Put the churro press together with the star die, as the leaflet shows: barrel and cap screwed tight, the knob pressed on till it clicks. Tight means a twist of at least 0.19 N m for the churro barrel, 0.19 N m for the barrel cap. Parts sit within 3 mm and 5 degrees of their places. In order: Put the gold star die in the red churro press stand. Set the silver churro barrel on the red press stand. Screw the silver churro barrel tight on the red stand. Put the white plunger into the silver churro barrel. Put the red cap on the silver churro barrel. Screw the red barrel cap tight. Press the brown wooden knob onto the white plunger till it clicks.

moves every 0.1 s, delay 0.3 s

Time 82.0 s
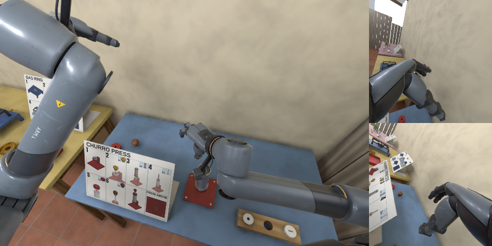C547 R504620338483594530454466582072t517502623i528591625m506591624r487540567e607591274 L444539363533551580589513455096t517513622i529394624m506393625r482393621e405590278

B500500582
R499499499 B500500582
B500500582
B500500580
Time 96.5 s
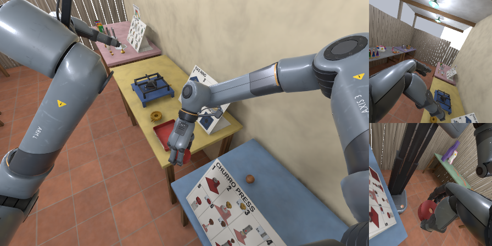C547 R498628333500600500449500414052t517512624i527580625m506581625r486543556e571537320 L445539363533551580589513455096t517513622i529394623m506393625r482393621e406590280

B500500442
B500500437
B500500432
B500500427
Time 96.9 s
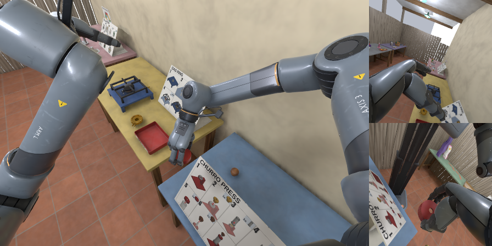C547 R499628333500600500449500414052t517512624i527580625m506581625r486543556e573537319 L445539363533551580589513455096t517513622i529394623m506393625r482393621e407590281

R501499499 L502499499 B500500423
R501499499 B500500420
B500500417
B500500415
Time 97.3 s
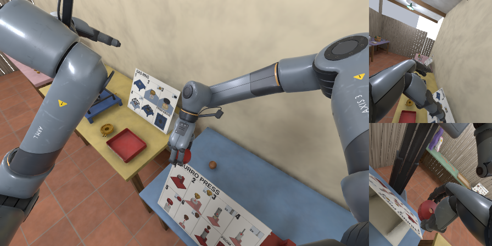C547 R499628333500600499449499414052t517512624i527580625m506581625r486543556e570537321 L445539363533551580589513455096t517513622i529394623m506393625r482393621e405590278

B500500414
B500500414
B500500415
L500500499 B500500415
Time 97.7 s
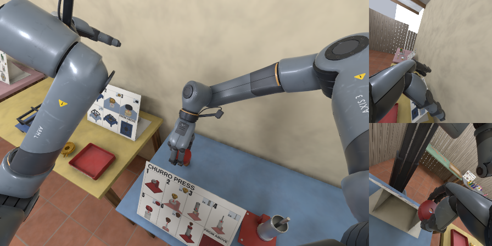C547 R499628333500600500449499414052t517512624i527580625m506581625r486543556e573537319 L445539363533551580589513455096t517513622i529394623m506393625r482393621e407590281

B500500417
B500500420
B500500423
B500500426
